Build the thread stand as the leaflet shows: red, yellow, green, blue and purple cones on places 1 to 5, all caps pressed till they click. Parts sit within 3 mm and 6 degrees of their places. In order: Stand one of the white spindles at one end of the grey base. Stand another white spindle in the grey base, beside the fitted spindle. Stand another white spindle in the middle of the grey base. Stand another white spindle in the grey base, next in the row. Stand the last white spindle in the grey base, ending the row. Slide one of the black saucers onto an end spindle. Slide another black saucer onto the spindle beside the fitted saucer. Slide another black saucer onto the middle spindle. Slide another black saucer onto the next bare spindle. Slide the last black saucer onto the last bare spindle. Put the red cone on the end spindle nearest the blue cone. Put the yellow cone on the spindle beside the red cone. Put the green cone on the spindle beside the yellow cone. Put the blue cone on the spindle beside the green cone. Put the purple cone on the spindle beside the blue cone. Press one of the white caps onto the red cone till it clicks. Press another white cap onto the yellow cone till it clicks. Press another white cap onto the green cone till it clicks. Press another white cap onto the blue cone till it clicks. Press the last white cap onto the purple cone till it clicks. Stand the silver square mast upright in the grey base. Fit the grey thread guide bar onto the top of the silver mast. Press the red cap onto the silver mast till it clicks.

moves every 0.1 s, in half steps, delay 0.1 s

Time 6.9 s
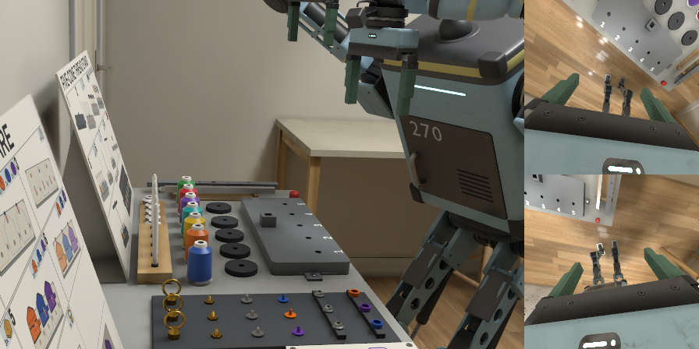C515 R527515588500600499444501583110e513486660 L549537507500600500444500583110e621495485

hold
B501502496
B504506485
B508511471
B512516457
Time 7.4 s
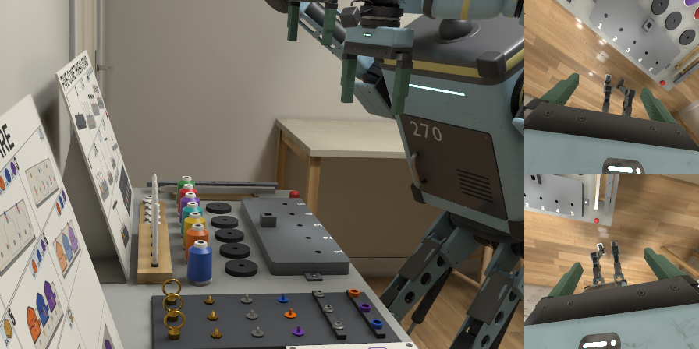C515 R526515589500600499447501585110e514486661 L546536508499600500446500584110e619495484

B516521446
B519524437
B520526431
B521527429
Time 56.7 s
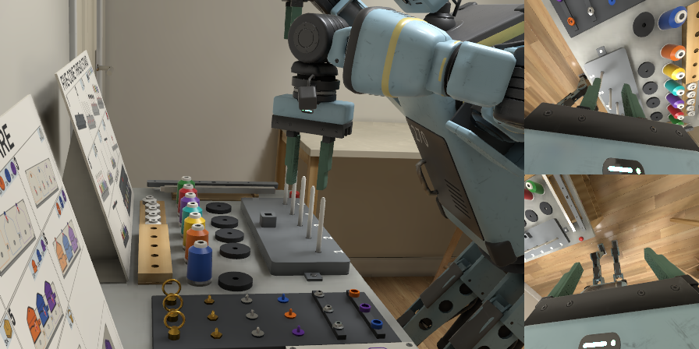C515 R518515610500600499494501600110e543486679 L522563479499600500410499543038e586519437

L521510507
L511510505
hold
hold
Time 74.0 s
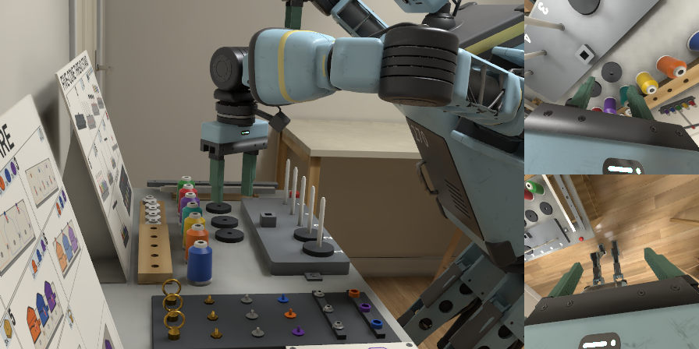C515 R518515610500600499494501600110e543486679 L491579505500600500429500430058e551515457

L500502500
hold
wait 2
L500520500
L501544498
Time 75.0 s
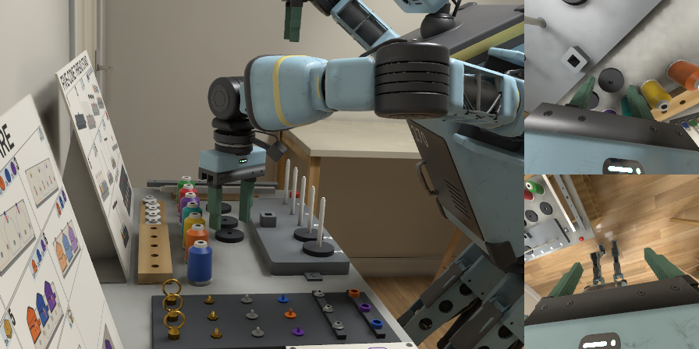C515 R518515610500600499494501600110e543486679 L491592505500600500429500430058e550520457

L500518500e497506501
L500512500
L500508500
hold
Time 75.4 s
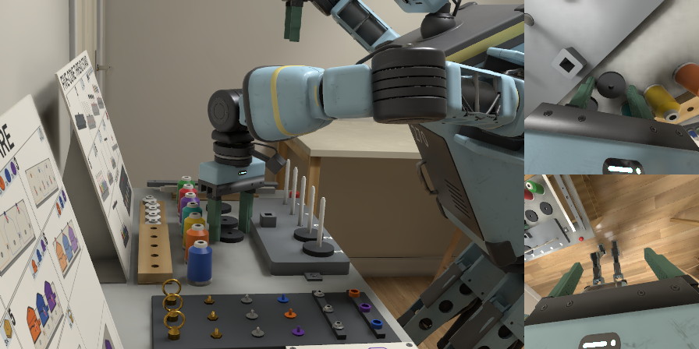C515 R518515610500600499494501600110e543485679 L491596505500600500429500430058e549522458

hold
L500500500500500500480
hold
hold
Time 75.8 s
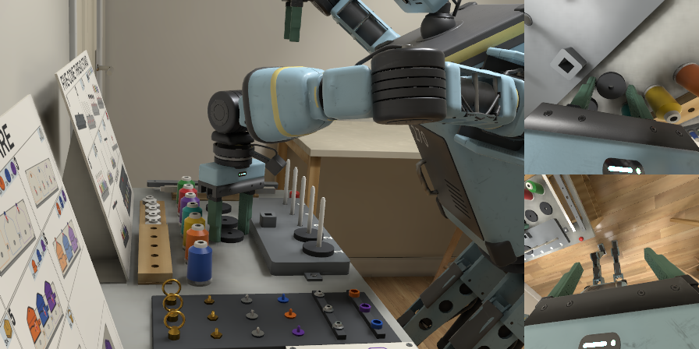C515 R518515610500600499494501600110e543486679 L491596505500600500429500430049e549522458

hold
L500496500
L500476500
L500450500
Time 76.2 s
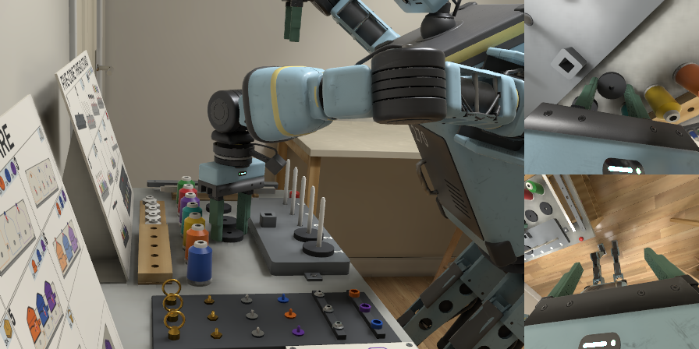C515 R518515610500600499494501600110e543486679 L491595505500600500429500430048e549522458

L504424502
L512410503
L534414506
L560426513e531464483
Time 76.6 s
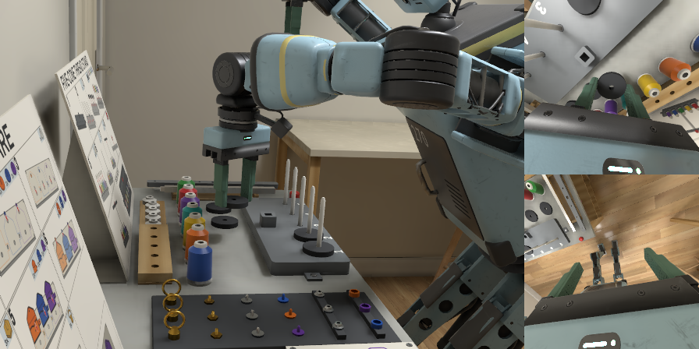C515 R518515610500600499494501600110e543486679 L493578505499600500429500430048e552516457

L576438516e538470478
L584448517e542476475
L582464517
L576478516
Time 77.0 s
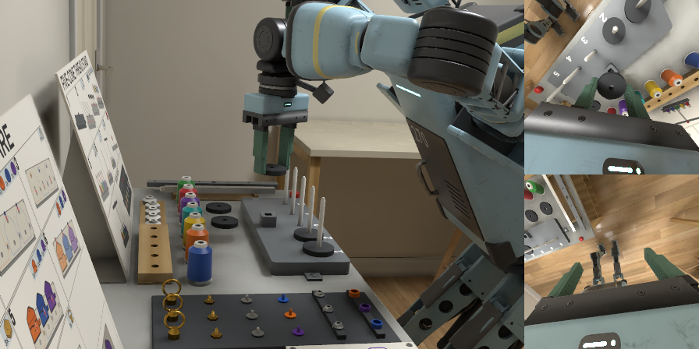C515 R518515610500600499494501600110e543486679 L510565509499600500429499430048e560510452

L556492512
L536502507
L520508504
L511508505
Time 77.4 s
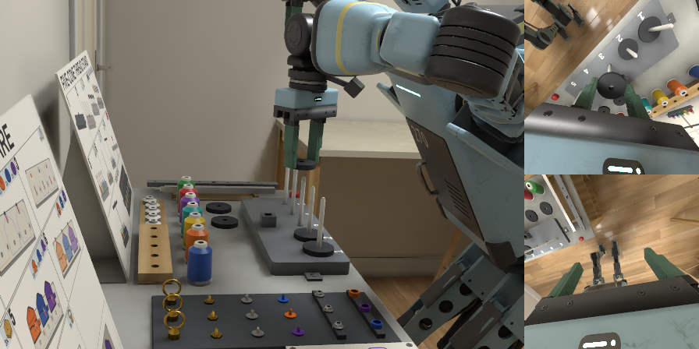C515 R518515610500600499494501600110e543486679 L521564511500600500429500430048e565509448

L505506502
hold
hold
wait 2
L500512500
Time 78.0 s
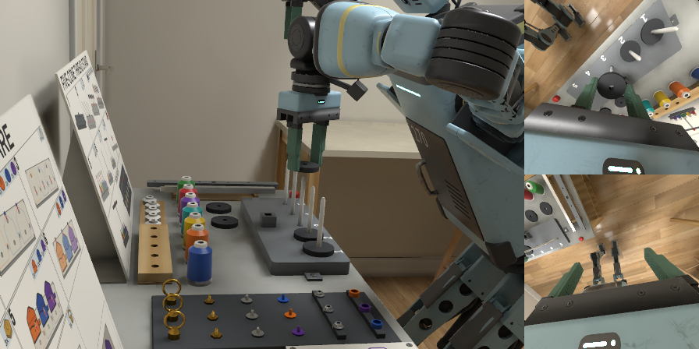C515 R518515610500600499494501600110e543486679 L522565512500600500429500430048e565510448

L500524500
L499528497
L498528499e499506497
L500542500e496510500
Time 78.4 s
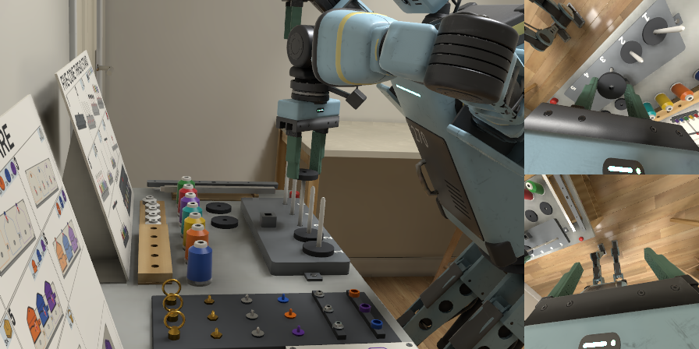C515 R518515610500600499494501600110e543486679 L522569512500600500429500430048e565512448

L502556501e495518498
L500564500e492522499
L500562500
L500550500
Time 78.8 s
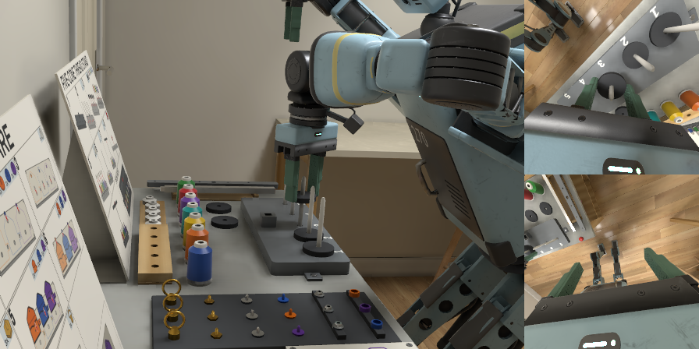C515 R518515610500600499494501600110e543486679 L522580512500600500429500430048e563515448

L500536500
L500522500
L500514500
L500508500
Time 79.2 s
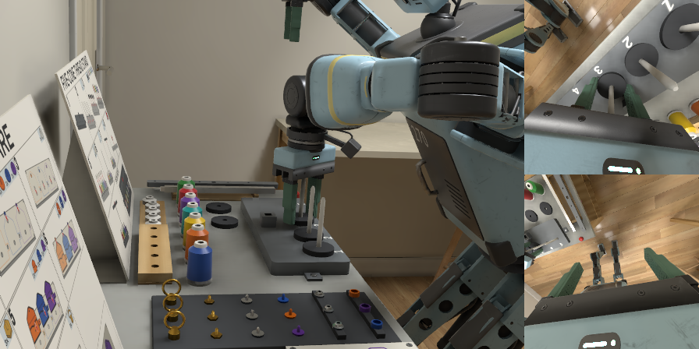C515 R518515610500600499494501600110e543486679 L522589512500600500429500430048e562519448

hold
hold
L500500500500500500510
hold
hold
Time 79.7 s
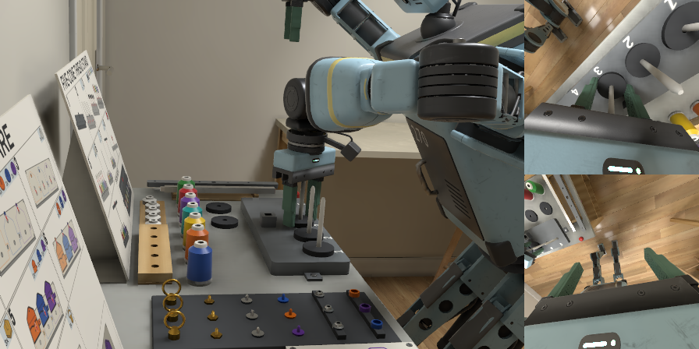C515 R518515610500600499494501600110e543486679 L522590512500600500429500430053e562519448

hold
L500488500
L497466501
L489440504
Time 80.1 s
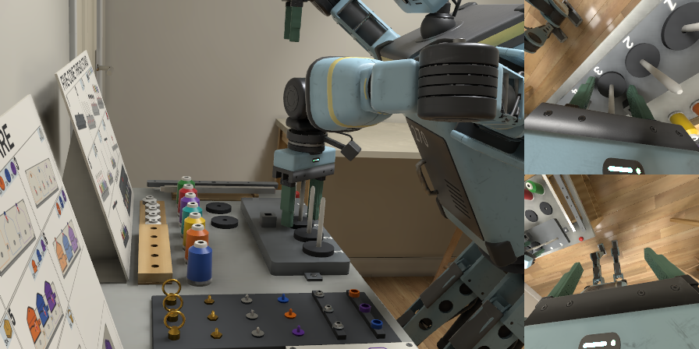C515 R518515610500600499494501600110e543486679 L522589512500600500429500430058e562519448

L477418507e497462512
L459416513e482460525
L439430519e469464535
L424466523e453478547
